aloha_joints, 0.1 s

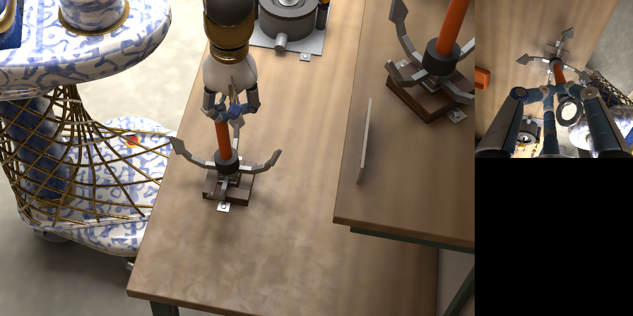R joints 27 42 -61 74 36 84 128, 312 -458 219, 0 0 -100, -85 53 0, 2, tips 0 -4 142, 9 6 144, -12 -4 143. Torso joints 526. Base. Camera 223 -1198 1127, 8 58 -81, 99 -13 0
[0.471, 0.731, -1.061, 1.287, 0.628, 1.464, 2.226, 0.01, 0.000, -0.004, 0.142, 0.009, 0.006, 0.144, -0.012, -0.004, 0.143, 0.526, 0.000, 0.000, 0.000]

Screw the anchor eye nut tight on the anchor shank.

[0.470, 0.730, -1.061, 1.290, 0.629, 1.466, 2.230, 0.03, 0.000, -0.008, 0.147, 0.010, 0.006, 0.146, -0.010, 0.005, 0.146, 0.526, 0.000, 0.000, 0.000]
